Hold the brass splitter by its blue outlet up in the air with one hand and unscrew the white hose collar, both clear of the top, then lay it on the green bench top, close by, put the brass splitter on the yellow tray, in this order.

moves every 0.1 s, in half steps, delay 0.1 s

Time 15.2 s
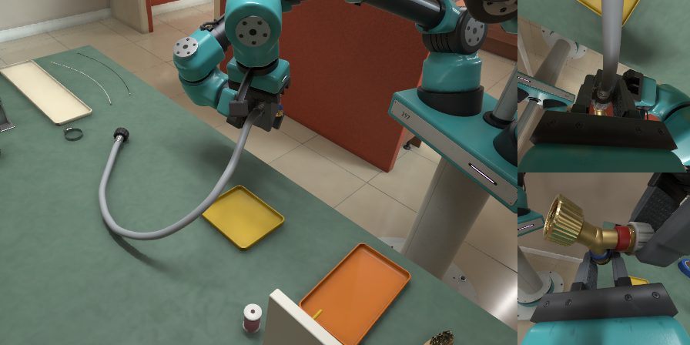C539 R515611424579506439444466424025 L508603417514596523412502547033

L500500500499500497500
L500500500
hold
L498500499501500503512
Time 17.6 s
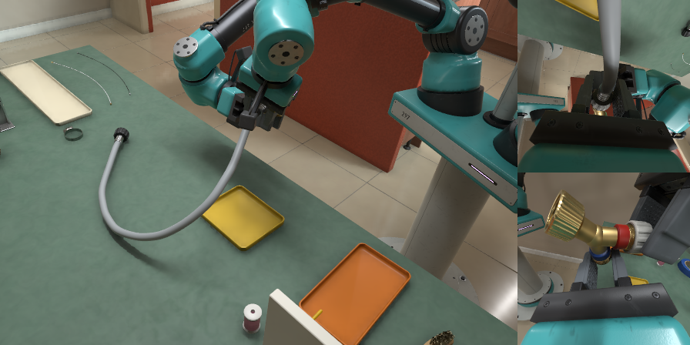C539 R515611424579506439444466424025 L507604417490592539415472544033

L505502498477498459500
L503502499487498473500
L502500501492500486500
L500500500498500495500
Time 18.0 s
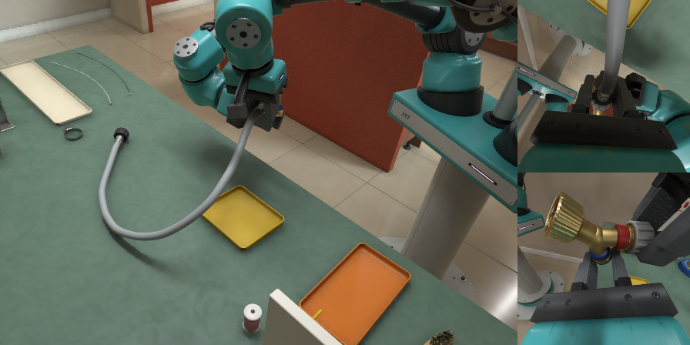C539 R515611424579506439444466424025 L508604416521595522411509545032

hold
hold
L499500502
L499500502503500508512
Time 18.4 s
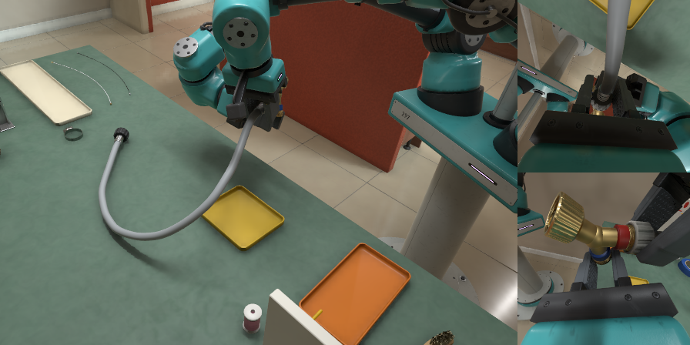C539 R515611424579506439444466424025 L508604416523595521411511545032

L497500503513500522500
R503498499500500500500 L497500503521500539500
R500500500 L495498502527500556500
L496496500534500567500
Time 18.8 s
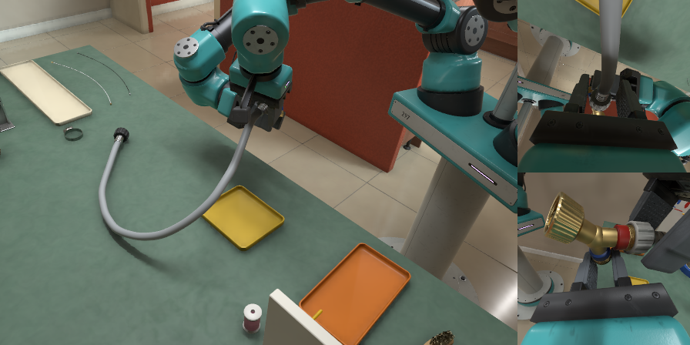C539 R516611424579506439444466424025 L507604417503595532412487545044

L496494500534500567500
L496494500532498562500
L495494502530500559500
L496494500529500557500
